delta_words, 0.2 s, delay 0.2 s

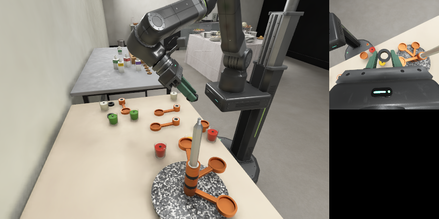R 91 237 494, 70 71 -10, -15 1 -99, 37. Camera 502, 0 51 86, 100 0 0

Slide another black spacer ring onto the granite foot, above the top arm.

R left 7 up 41 near 94 cw 13 close 13
